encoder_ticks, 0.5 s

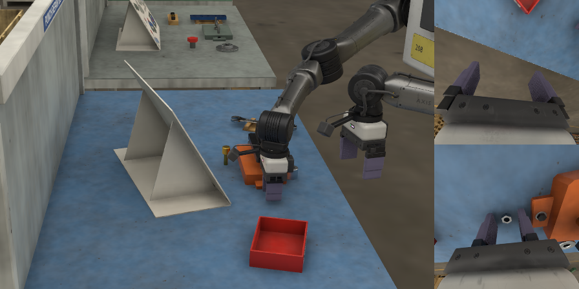R joints 70 -17 -91 33 75 -77 63, 589 131 18, 0 0 -100, -20 -98 0, 41. L joints 72 64 -71 106 83 -95 41, 491 370 191, 0 0 -100, 0 -100 0, 94. Torso joints 385. Base. Camera 1174 1531 787, -27 -88 -39, -96 29 2
2844,1858,1017,2421,2900,1174,2766,41,2862,2775,1242,3257,2993,972,2512,94,385,0,0,2048

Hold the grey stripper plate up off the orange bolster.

2935,1957,1027,2634,2951,1086,2756,68,2862,2775,1242,3258,2993,972,2513,94,384,0,0,2048
